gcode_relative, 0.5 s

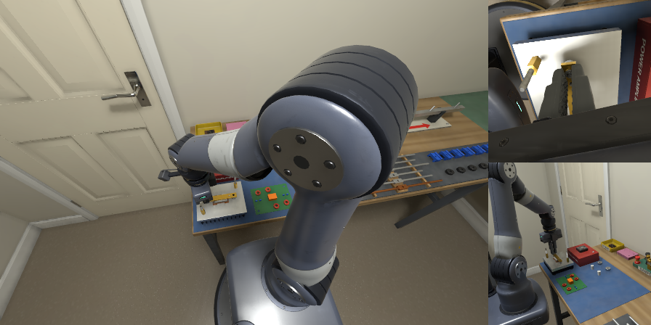R 308 217 72, 0 -1 -100, 98 18 0, 8. Base. Camera 13 141 624, 60 -10 -80, -17 -99 0

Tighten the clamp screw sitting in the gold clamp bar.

G91 G1 X-0.9 Y0.1 Z0.5 A0.4 B-0.1 C-25.4 S24.0
